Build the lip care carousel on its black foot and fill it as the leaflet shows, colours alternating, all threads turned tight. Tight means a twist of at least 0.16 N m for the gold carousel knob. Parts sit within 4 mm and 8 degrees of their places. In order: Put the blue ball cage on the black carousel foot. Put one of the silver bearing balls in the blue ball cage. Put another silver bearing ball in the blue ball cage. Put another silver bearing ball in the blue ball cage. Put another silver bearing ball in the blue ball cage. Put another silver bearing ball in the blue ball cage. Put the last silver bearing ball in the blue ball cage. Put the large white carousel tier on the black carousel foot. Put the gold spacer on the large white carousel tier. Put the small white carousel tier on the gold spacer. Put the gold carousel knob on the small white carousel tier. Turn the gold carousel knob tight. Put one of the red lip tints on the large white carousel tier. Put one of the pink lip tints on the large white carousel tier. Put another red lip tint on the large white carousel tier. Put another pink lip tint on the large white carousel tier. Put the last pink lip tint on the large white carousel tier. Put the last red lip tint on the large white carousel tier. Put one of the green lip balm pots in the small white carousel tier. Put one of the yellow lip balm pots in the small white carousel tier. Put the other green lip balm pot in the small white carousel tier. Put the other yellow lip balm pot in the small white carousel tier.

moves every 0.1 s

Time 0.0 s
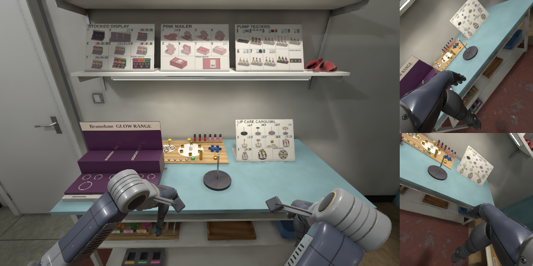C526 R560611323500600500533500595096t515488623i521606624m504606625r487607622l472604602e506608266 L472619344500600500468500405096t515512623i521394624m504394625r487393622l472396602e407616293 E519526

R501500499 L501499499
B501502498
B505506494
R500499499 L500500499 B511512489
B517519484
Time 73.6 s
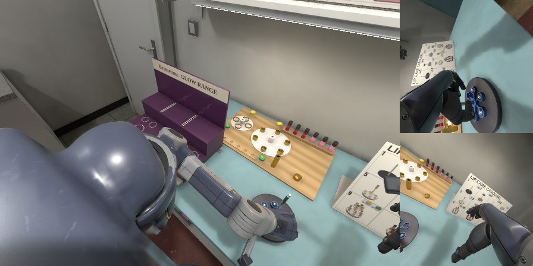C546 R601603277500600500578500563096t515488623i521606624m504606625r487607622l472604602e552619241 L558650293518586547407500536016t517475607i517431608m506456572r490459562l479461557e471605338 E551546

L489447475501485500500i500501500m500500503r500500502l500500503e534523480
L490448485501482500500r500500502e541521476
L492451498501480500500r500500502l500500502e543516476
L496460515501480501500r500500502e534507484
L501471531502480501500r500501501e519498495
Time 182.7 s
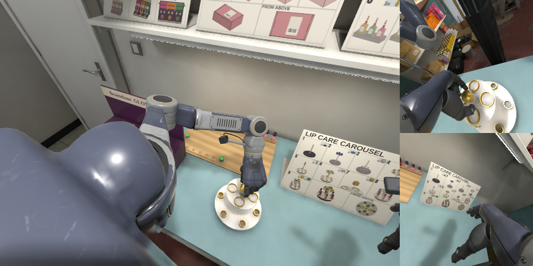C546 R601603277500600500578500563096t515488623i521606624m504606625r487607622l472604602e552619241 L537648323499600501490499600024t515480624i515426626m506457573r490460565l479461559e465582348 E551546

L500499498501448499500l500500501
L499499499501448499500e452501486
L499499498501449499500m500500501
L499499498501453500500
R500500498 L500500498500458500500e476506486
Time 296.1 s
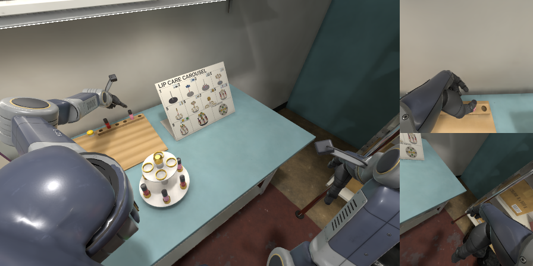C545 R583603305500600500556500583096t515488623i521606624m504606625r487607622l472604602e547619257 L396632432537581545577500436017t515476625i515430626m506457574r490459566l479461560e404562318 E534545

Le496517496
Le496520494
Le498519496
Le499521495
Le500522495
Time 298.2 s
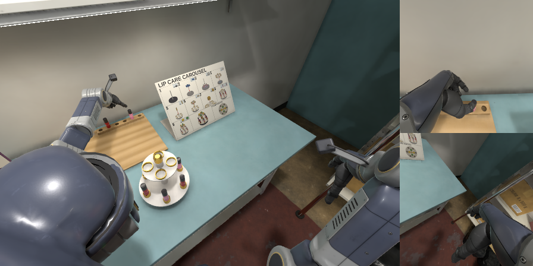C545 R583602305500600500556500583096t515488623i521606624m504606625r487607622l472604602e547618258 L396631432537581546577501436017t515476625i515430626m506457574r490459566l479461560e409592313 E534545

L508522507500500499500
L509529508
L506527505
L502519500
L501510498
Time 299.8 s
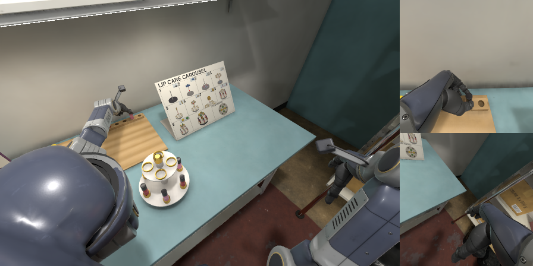C545 R583602305500600500556500583096t515488623i521606624m504606625r487607622l472604602e547618258 L400647436538581545577500436007t515471625i515440626m506457574r490459566l478461559e416595318 E534545

Lt502485495i502513495l501500497
L500492498m500500497r500500497
L500483498m500500497r500500497l501499497
L499480494500501500500t501487496m500500497r500500497
L498482489500502500500m500500497r500500497l500500498
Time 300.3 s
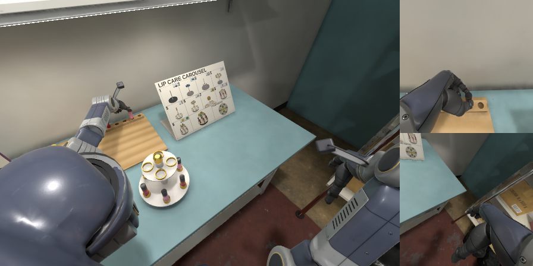C545 R583602305500600500556500583096t515488623i521606624m504606625r487607622l472604602e547618257 L399642435538581545577500436005t515469624i516440625m507456569r490459561l479460555e414595317 E534545

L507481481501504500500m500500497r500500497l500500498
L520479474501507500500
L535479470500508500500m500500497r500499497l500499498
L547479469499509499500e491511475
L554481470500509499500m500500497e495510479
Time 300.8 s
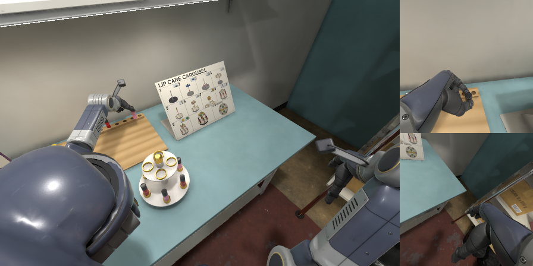C545 R584602305500600500556500583096t515488623i521606624m504606625r487607622l472604602e547618258 L413631422543581541569500427005t515469624i516440625m507456565r490459558l479460552e407601303 E534545

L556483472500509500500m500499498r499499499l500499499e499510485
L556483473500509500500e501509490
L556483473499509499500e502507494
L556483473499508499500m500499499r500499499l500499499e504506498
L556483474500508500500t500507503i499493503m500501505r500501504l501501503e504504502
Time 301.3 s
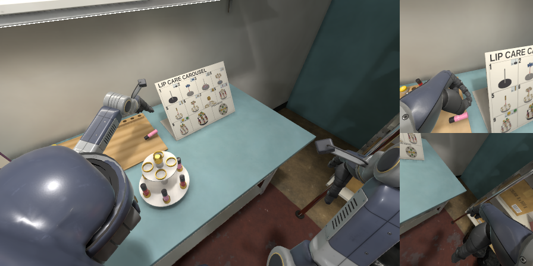C545 R583602305500600500556500583096t515488623i521606624m504606625r487607622l472604602e547619257 L443622407548581534557500418000t516460622i517449623m507455563r490458557l478459551e407606297 E534545

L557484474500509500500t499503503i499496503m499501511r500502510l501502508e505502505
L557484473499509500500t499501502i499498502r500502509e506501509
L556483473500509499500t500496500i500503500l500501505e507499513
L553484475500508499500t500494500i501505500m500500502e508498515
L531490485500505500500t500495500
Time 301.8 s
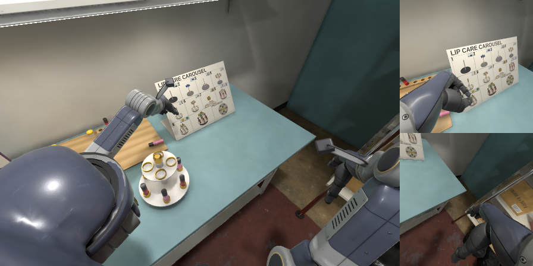C545 R583602305500600500556500583096t515488623i521606624m504606625r487607622l472604602e547618258 L473614393553580526544500410000t515461624i516447626m506456574r490460566l479461559e411607301 E534545

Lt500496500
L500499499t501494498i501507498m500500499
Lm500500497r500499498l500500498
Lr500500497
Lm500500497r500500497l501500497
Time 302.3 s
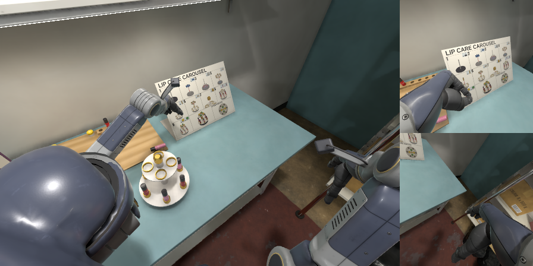C545 R583602305500600500556500583096t515488623i521606624m504606625r487607622l472604602e547619257 L476613392554581525542500409000t515460625i517449626m506456572r490459564l478461558e411607302 E534545

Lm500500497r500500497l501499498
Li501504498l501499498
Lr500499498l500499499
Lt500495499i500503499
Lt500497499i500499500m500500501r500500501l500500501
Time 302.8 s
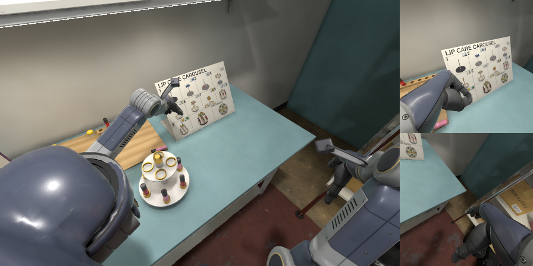C545 R583602305500600500556500583096t515488623i521606624m504606625r487607622l472604602e547619257 L476613392554581525542500409000t515461625i517451625m506456569r490459561l479460555e411607302 E534545

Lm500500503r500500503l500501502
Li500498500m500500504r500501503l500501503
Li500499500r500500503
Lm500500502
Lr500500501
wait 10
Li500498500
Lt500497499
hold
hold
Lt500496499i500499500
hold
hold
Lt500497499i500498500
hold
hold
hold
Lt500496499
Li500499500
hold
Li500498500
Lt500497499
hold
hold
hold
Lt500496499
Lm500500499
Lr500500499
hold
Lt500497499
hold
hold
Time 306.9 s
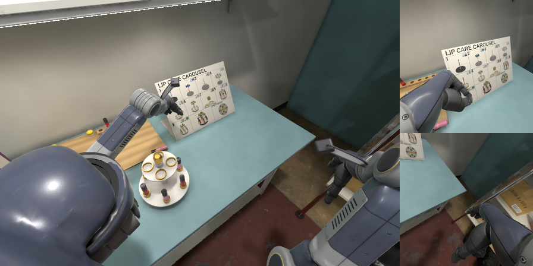C545 R583602305500600500556500583096t515488623i521606624m504606625r487607622l472604602e547619257 L476613392554581525542500409000t514462625i518450625m506457573r490460564l478461558e411607302 E534545

hold
Lt500496499
hold
hold
Lt500497499
hold
hold
hold
Lt500496499i500499500
hold
hold
Li500498500
Lt500497499
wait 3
Lt500496499 B498501505
B491505518
B482509536
B474512551
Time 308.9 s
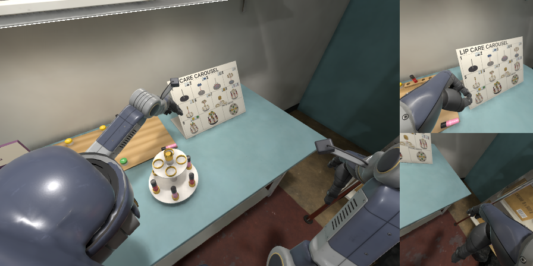C546 R582603305499600500556501583096t515488623i521606624m504606625r487607622l472604602e547618256 L475613391553581525543500410000t514461625i518450625m506457573r490460564l478461558e412607303 E534545

Lt500497499 B470514558
B470514557
B475512549
B483508534
B493503515
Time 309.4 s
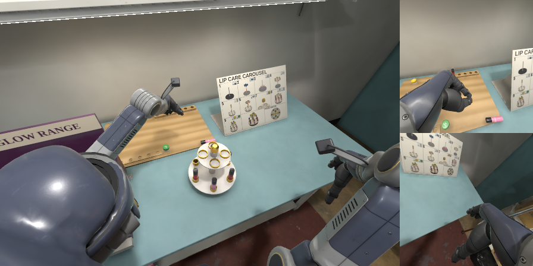C545 R584602305501600500556500583096t515488623i521606624m504606625r487607622l472604602e550619258 L477613392554580525542500409000t514462625i518450625m506457573r490460564l478461558e414607304 E534545

hold
hold
hold
Ll501500499
hold
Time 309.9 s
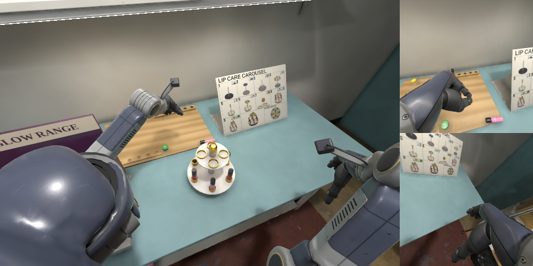C545 R583603305500600500556501583096t515488623i521606624m504606625r487607622l472604602e546619257 L476613392554581525542500409000t514462625i518450625m506457573r490460564l479461558e410607302 E534545

hold
hold
hold
hold
hold
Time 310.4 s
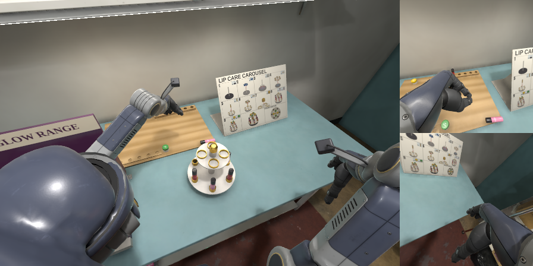C545 R583603305500600500556500583096t515488623i521606624m504606625r487607622l472604602e547619257 L476613392554581525542500409000t514462625i518450625m506457573r490460564l479461558e411607302 E534545

L500500498
L503505498500501499500t500499499i499496501
L508512498501502499500t500507500i499488502m500500501r500500501l500500501
L515523498502504498500t500515500i498480502l500500502
L520534498502506496500t500515500i498480500m500500502r500500502e511518487
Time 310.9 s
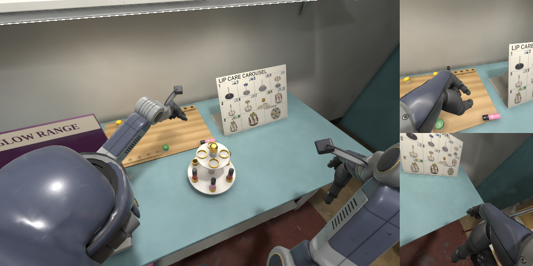C545 R583602305500600500556500583096t515488623i521606624m504606625r487607622l472604602e547619257 L481621391557579524538500408009t514471624i517437628m506457573r490460565l479461559e413611300 E534545

L525543498502507495500i498488498m500500501r500500501e513519486
L529547498502508495500t500504500
L530546499502508495500t500501500
L528542500502507495500t501499500
L523533500501506496500e510506501
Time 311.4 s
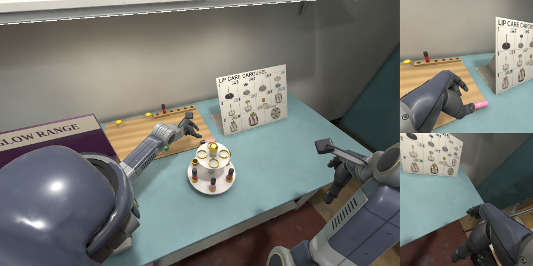C545 R583602305500600500556500583096t515488623i521606624m504606625r487607622l472604602e547619257 L496645391567572517524500403019t515477624i515430625m506457574r490460566l479461560e421620294 E534545

L517523500501504497500e505501505
L510512500501502499500e504500504
L505505499e503501502
L501501499500501500500e501500502
Le500500501
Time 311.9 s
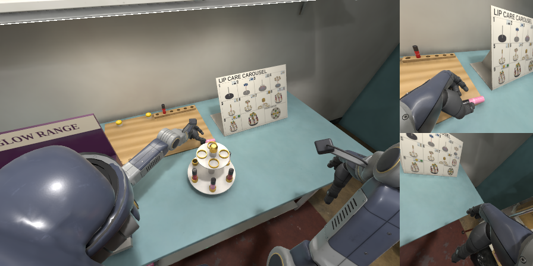C545 R583602305500600500556500583096t515488623i521606624m504606625r487607622l472604602e547619257 L500651392569571515521500402018t515476624i515430625m506457574r490460566l479461560e423621295 E534545

hold
hold
hold
L501505499t500499500
L500511499501499500500
L500515499
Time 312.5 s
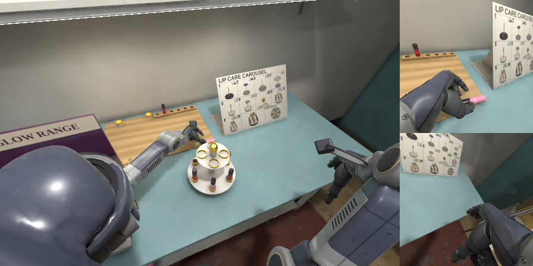C545 R583602305500600500556500583096t515488623i521606624m504606625r487607622l472604602e547619257 L500654392569571515522500402017t515475624i515430625m506457574r490460566l479461560e424622294 E534545

L500517499
L500515499
L500511499
L500506498
L500501498e497497503
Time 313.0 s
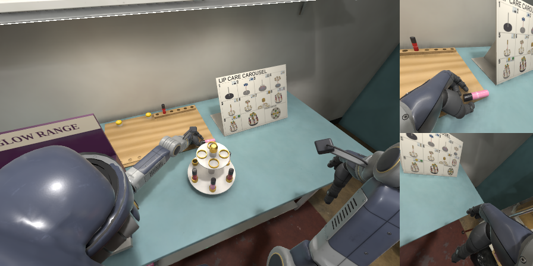C545 R583602305500600500556500583096t515488623i521606624m504606625r487607622l472604602e547619257 L500661392569571515521500402017t515475624i515430625m506457574r490460566l479461560e426623293 E534545

Le497497503
hold
Lt500497500i500502500
Lt500496500i500503500
hold
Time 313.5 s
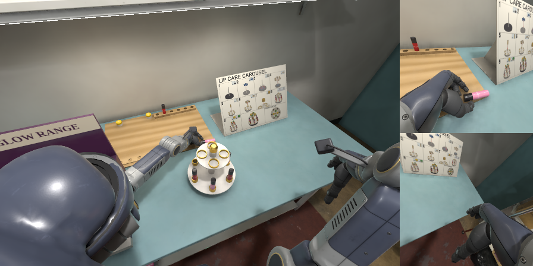C545 R583602305500600500556500583096t515488623i521606624m504606625r487607622l472604602e547619257 L500661392569571516522501402014t515473624i515431626m506457574r490460566l479461560e425623293 E534545

Lt500496500i500503500
Lt500497500i500503500
Lt500497500i500503500
Lt500497500i500503500
Lt500497500i500503500
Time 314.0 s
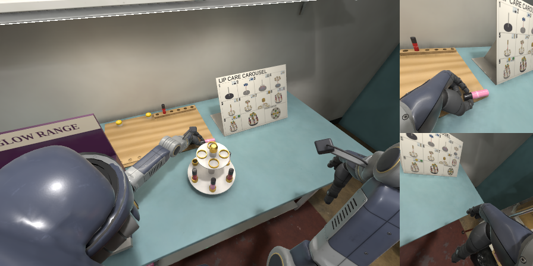C545 R583602305500600500556500583096t515488623i521606624m504606625r487607622l472604602e547619257 L500661392569571516522501402007t516468624i516435626m506457574r490460566l479461560e425623293 E534545

Lt499497500i500503500
Lt500499500
Lt500495498i500506498m500500499r500500499l500500499
Lt501489496i501512496m500500497r500500497l500500497
L500498499t502484494i503517494
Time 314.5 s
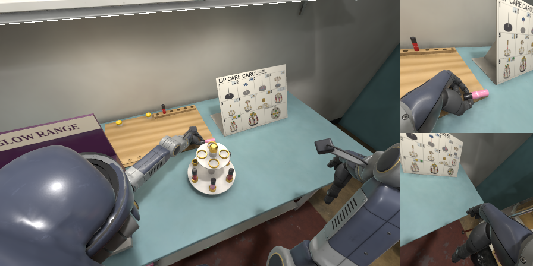C545 R583602305500600500556500583096t515488623i521606624m504606625r487607622l472604602e547619257 L500661392569571516522501402005t515467624i515437625m506457573r490460565l479461558e425623293 E534545

L500492499m500500497r500500497l501500497
L500486499500501500500m500500497r500500497l501499498
L499484499500504501500m500500497l501499498
L497485499499507503500m500500497r500500497l500499498
L495485499499513506500m500500497l500500498
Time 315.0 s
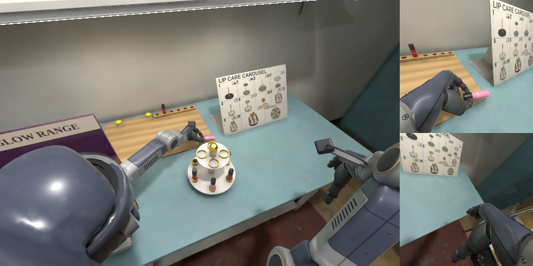C545 R583602305500600500556500583096t515488623i521606624m504606625r487607622l472604602e547619258 L499655392568572511516500401004t516466623i517438625m506456568r490460561l479460555e421618297 E534545

L493487499500518508500m500500497r500499497l500500498
L491488499500521510500
L491487498501522511500m500500497r500499498l500499498
L491486497502523511500
L492486496503524511500m500499498r499499498
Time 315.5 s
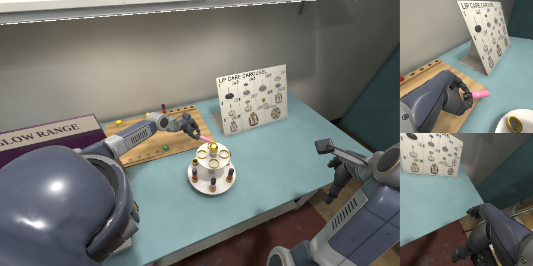C545 R583602305500600500556500583096t515488623i521606624m504606625r487607622l472604602e547619257 L493648390550585486473501404004t516466623i517438625m506456564r490459557l479459552e411598311 E534545

L493486495504525511500
L495487493505525510500
L495488492506525510500e502487511
L495489492507524510500e502486511
L495490490508524509500e502489508
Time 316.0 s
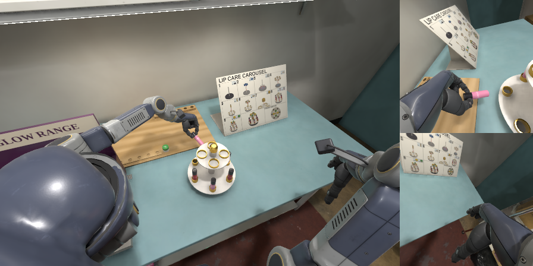C545 R583602305500600500556500583096t515488623i521606624m504606625r487607622l472604602e547619257 L489642387524595479432501427004t516466623i517438625m506455563r490458556l478459551e411590317 E534545

L496491488509524508500e501492505
L496491487510524507500e500494504
L497491486510525506500e500495503
L497492485510524505500e499496501
L498493484510524504500e498497500
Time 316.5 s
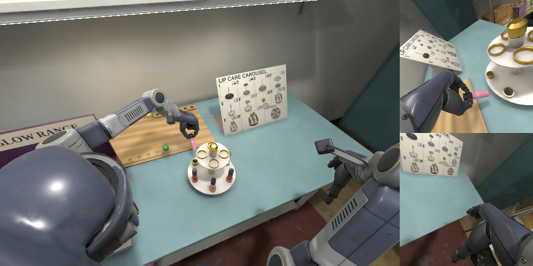C545 R583602305500600500556500583096t515488623i521606624m504606625r487607622l472604602e547619257 L486638380505600492406502465004t516466623i517438625m506455563r490458556l478459551e410587318 E534545

L498493483511524504500e497498498
L498493483512524503500e496500496
L498494482512524501500e495502494
L498494481511524500500e495503493
L498494482511524499500t503486495r500499499l500499500e495503492
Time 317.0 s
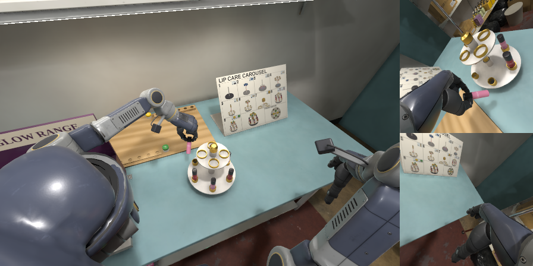C545 R583602305500600500556500583096t515488623i521606624m504606625r487607622l472604602e547618257 L485635373502599511400501507004t516466623i517438625m506455563r490458556l478459551e407587315 E534545

L498494482511524498500e495505491
L497494482511524497500e495506491
L497495482511524496500e496506491
L497496484511524495500e497507491
L498496485510524494500e499507494
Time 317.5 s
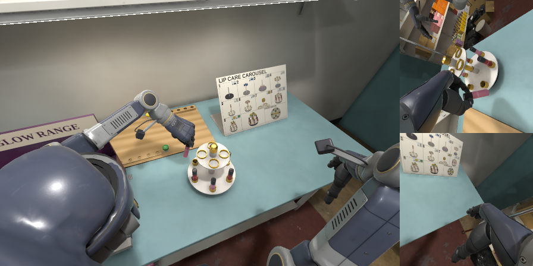C545 R583602305500600500556500583096t515488623i521606624m504606625r487607622l472604602e547619257 L484632364521593529416501555004t517466623i517438625m506455563r490457556l478458551e404590309 E534545

L499496486509524493500e501507496
L500497487508524492500e503507498
L501499489508524492500e505507501
L502500490507524491500e507507504
L504501492506524490500e509505508
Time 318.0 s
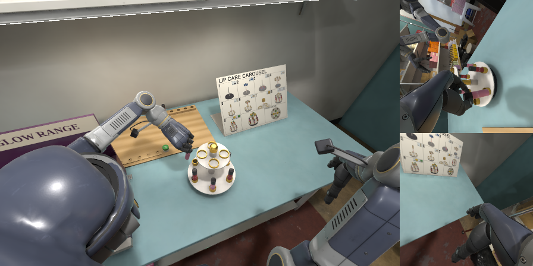C545 R583603305500600500556500583096t515488623i521606624m504606625r487607622l472604602e547619257 L485631358549583527450502586004t517466623i517438625m506455563r490457556l478458551e406595308 E534545

L506502494506524490500
L507503497505523490500
L507503498503521491500
L507503499502516493500
L505503499501511495500
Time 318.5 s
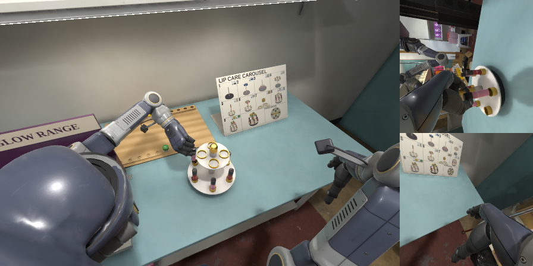C545 R583603305500600500556500583096t515488623i521606624m504606625r487607622l472604602e547619257 L489633356568572511483501599004t517466623i517438625m506455563r490457556l478458551e413597315 E534545

L503501499501507497500
hold
hold
L501499498500500500500
hold
hold
L500499499
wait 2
